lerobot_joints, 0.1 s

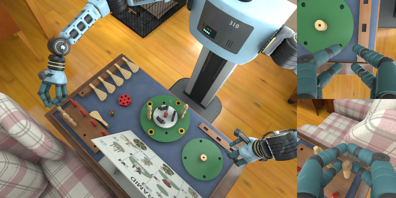R joints 79 47 -86 55 -60 34 -132, 735 -319 167, 71 41 -57, 50 -87 0, 0, tips 18 -5 131, 19 8 131, -19 16 131, -19 -14 131. L joints 96 91 -104 123 -84 74 -150, 378 323 114, 5 -24 -97, -100 0 -5, 17, tips 19 17 131, 19 -17 131, -19 -16 131, -19 16 131. Torso joints 682. Base. Camera 727 169 884, -34 -28 -90, -68 73 3
{"right_j1.pos": 79.5, "right_j2.pos": 47.3, "right_j3.pos": -86.2, "right_j4.pos": 54.6, "right_j5.pos": -60.0, "right_j6.pos": 34.4, "right_j7.pos": -132.2, "right_grip.pos": 0, "right_thumb_x.pos": 18.5, "right_thumb_y.pos": -5.2, "right_thumb_z.pos": 131.0, "right_index_x.pos": 18.6, "right_index_y.pos": 7.6, "right_index_z.pos": 130.7, "right_middle_x.pos": -18.6, "right_middle_y.pos": 16.1, "right_middle_z.pos": 131.0, "right_ring_x.pos": -18.6, "right_ring_y.pos": -14.1, "right_ring_z.pos": 131.2, "left_j1.pos": 96.3, "left_j2.pos": 91.0, "left_j3.pos": -104.3, "left_j4.pos": 122.7, "left_j5.pos": -84.1, "left_j6.pos": 73.7, "left_j7.pos": -150.3, "left_grip.pos": 16, "left_thumb_x.pos": 18.6, "left_thumb_y.pos": 17.0, "left_thumb_z.pos": 130.8, "left_index_x.pos": 18.6, "left_index_y.pos": -16.7, "left_index_z.pos": 130.5, "left_middle_x.pos": -18.6, "left_middle_y.pos": -16.1, "left_middle_z.pos": 130.7, "left_ring_x.pos": -18.6, "left_ring_y.pos": 16.1, "left_ring_z.pos": 130.8, "t1.pos": 682.4, "forward.pos": 0.0, "left.pos": 0.0, "turn_left.pos": 0.0}

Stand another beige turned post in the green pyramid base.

{"right_j1.pos": 82.4, "right_j2.pos": 52.9, "right_j3.pos": -87.8, "right_j4.pos": 64.5, "right_j5.pos": -62.7, "right_j6.pos": 35.0, "right_j7.pos": -127.3, "right_grip.pos": 0, "right_thumb_x.pos": 18.5, "right_thumb_y.pos": -3.3, "right_thumb_z.pos": 129.0, "right_index_x.pos": 18.6, "right_index_y.pos": 3.4, "right_index_z.pos": 128.8, "right_middle_x.pos": -18.6, "right_middle_y.pos": 9.9, "right_middle_z.pos": 129.1, "right_ring_x.pos": -18.6, "right_ring_y.pos": -8.0, "right_ring_z.pos": 129.3, "left_j1.pos": 96.3, "left_j2.pos": 91.1, "left_j3.pos": -104.3, "left_j4.pos": 122.8, "left_j5.pos": -84.1, "left_j6.pos": 73.7, "left_j7.pos": -150.3, "left_grip.pos": 15, "left_thumb_x.pos": 18.6, "left_thumb_y.pos": 17.0, "left_thumb_z.pos": 130.8, "left_index_x.pos": 18.6, "left_index_y.pos": -16.6, "left_index_z.pos": 130.6, "left_middle_x.pos": -18.6, "left_middle_y.pos": -16.2, "left_middle_z.pos": 130.5, "left_ring_x.pos": -18.6, "left_ring_y.pos": 16.5, "left_ring_z.pos": 130.6, "t1.pos": 682.4, "forward.pos": 0.0, "left.pos": -0.1, "turn_left.pos": 0.0}
